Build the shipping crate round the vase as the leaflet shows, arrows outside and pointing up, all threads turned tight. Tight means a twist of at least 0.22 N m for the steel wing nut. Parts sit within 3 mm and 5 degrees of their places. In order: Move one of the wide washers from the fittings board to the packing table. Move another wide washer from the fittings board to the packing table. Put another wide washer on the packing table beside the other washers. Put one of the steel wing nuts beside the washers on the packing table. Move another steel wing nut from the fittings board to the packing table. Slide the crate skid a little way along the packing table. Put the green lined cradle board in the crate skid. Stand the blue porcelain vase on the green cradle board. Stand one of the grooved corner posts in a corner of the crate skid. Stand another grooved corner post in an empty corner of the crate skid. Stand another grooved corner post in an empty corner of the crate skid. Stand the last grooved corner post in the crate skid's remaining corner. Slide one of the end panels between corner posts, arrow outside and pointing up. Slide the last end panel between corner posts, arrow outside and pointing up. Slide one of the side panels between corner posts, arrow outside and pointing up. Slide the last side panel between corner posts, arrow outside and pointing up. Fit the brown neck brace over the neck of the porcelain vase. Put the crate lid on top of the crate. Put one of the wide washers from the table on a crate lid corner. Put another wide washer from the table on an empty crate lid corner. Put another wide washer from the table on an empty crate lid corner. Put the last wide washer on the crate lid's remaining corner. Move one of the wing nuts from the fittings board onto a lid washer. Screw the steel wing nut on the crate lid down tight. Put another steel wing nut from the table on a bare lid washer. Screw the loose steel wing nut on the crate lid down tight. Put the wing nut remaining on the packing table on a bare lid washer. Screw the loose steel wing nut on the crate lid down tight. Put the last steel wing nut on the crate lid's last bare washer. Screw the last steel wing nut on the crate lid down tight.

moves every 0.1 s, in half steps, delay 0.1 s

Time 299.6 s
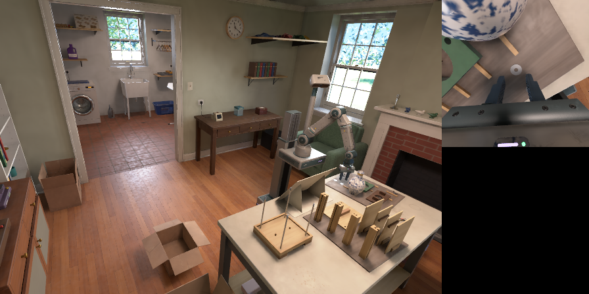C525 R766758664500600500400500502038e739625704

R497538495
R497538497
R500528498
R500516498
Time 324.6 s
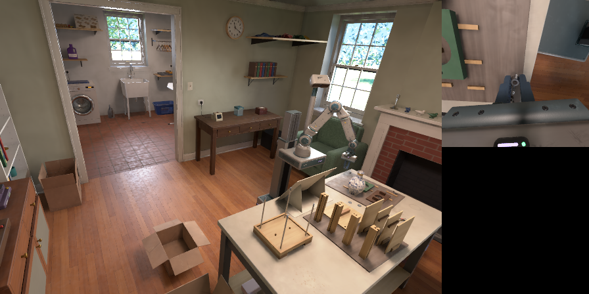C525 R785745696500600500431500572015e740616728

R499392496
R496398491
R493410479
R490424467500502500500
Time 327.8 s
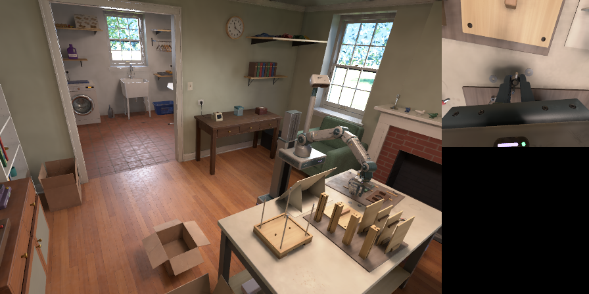C525 R754747590500600501432499574015e738657670

R500572500
R500544500
R500520500
R500506500
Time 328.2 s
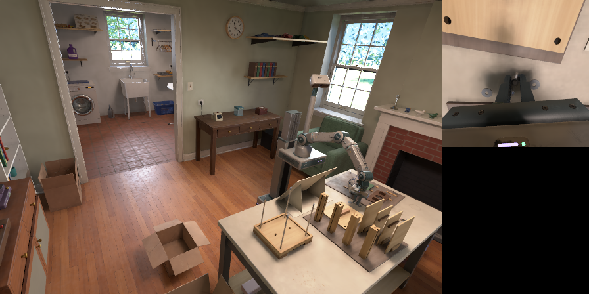C525 R754763590500600500432499574015e739664667

hold
hold
R500506500
R500516500
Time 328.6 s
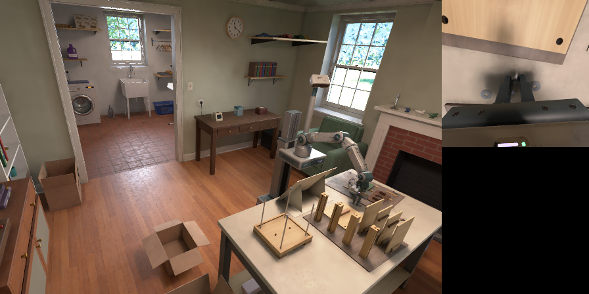C525 R754764590500600500432500574015e739665667

R500522500
R500522500
R500516500
R500510500
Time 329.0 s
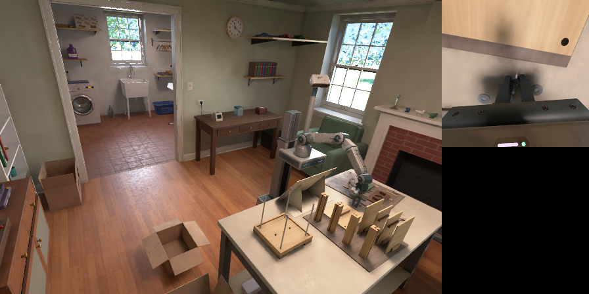C525 R754769590500600500432500574015e739667666

R500504500
hold
hold
R500502500
R500504500
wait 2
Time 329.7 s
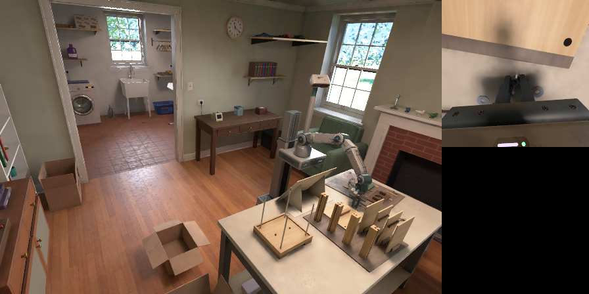C525 R754769590500600500432500574015e739668666

R500502500500500500519
hold
hold
hold
R500496500
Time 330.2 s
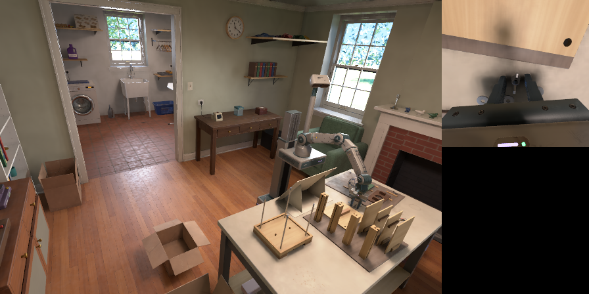C525 R754769590500600500432500574034e739668666

R500484500
R500458500
R498426500
R498404500
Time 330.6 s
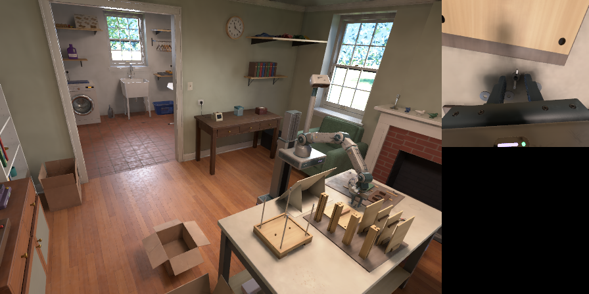C525 R754764590500600500432500574034e739665667

R500392502
R500388502
R500388500
R500390502
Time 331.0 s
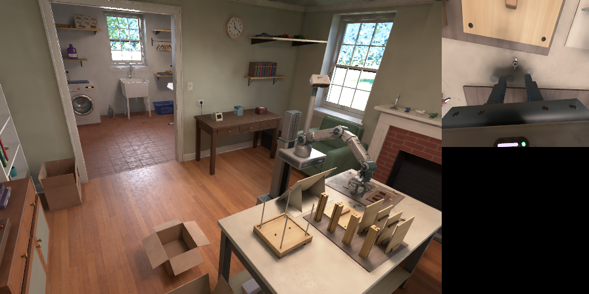C525 R754741590500600500432500573034e737655671

R501392506
R505400511
R509414520500498500500
R515432535500494500500
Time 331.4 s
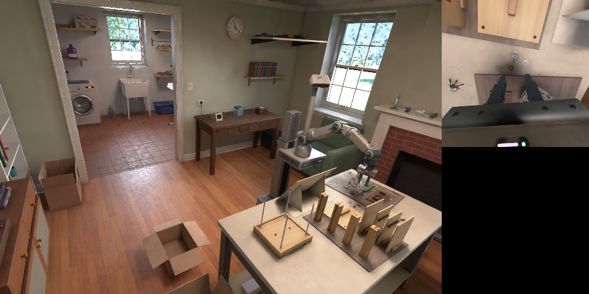C525 R755717592500600500432500573034e735645677

R522446554500492500500
R529462569500492500500
R535478582500490500500
R540490593502488500500
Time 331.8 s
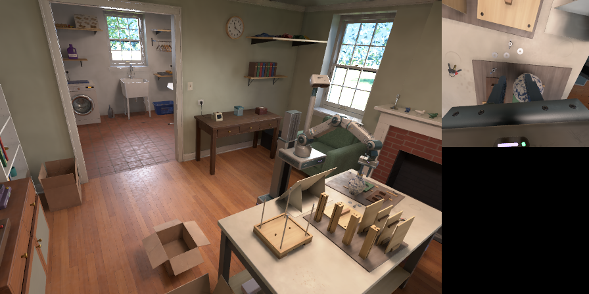C525 R760709603500600499428500569034e736637686

R543496601502488500500
R544498604500488500500
R544500604500488500500
R544500604502486500500
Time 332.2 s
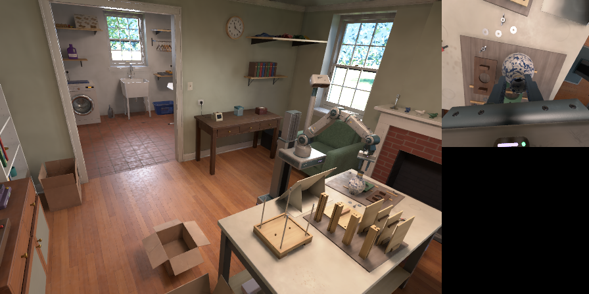C525 R770708624500600499422501563034e736625701

R544500602502486500500
R546500602500488500500
R546500604500488500500
R544500604502488501500
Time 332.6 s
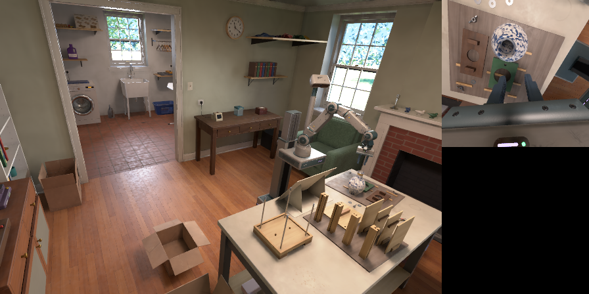C525 R779708646500600499416501555034e735618715

R544500602502486500500
R546500602500486500500
R544500604500488500500
R546500604502488500500
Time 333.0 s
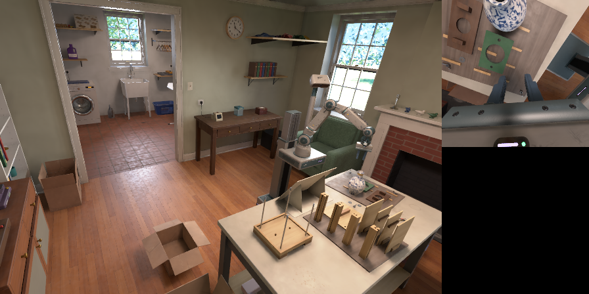C525 R789708668500600499411500546034e732614725

R546500602502486500500
R544502602500486500500
R543502601500488500500
R542508593500488500500
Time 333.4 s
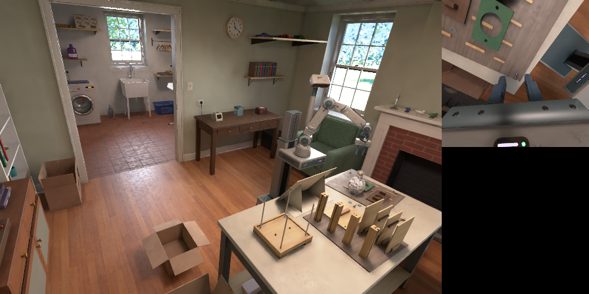C525 R799708690500600499407500538034e731612732

R537520582502490500500
R529536567502492500500
R523552552500494500500
R517570537500494500500
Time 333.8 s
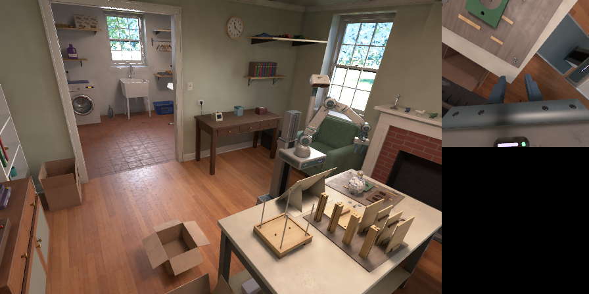C525 R806714706500600500405500532034e733612736

R512586524
R505598513
R501606504
R500608500
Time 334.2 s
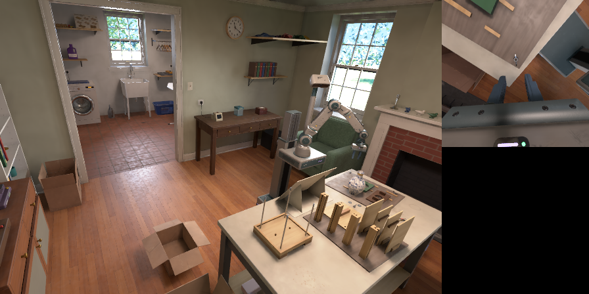C525 R808733711500600500405500530034e743616734

R501604498
R500588500
R500560500
R498532500
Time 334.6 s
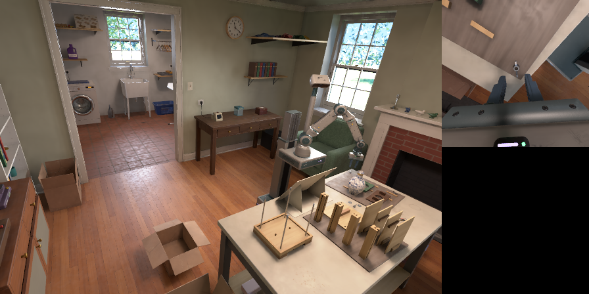C525 R808753711500600500405500530034e756624730

hold
R500502500
hold
hold
R498508499
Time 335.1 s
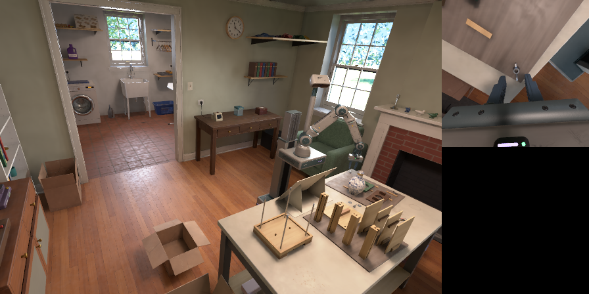C525 R808755711500600500405500530034e758626729

R496520499
R496534499500502500500
R498542499
R498542499500502500500
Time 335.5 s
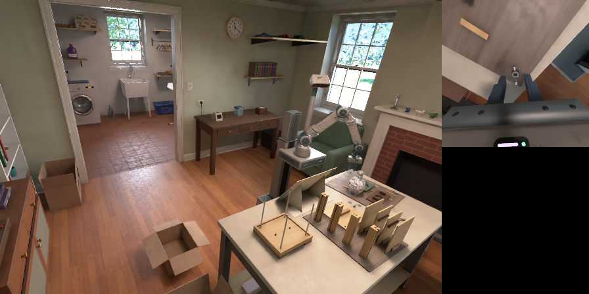C525 R808761710500600500405500531034e760628728

R500532498
R500520500
R500508500
R500504500
